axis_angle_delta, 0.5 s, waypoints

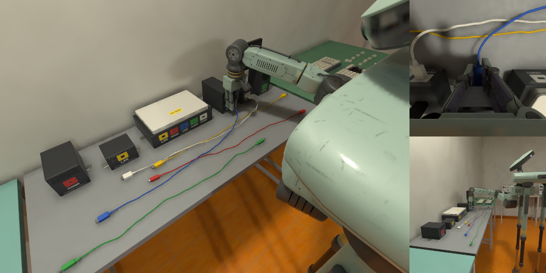R 722 -227 56, 7 0 -100, 0 100 0, 16. Base. Camera 136 326 591, 62 -41 -67, -60 -80 -6

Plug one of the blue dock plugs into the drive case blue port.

position: -0.2 0.1 0.0; rotation: -0.08 -0.99 -0.09 0.3; gripper: 2.6
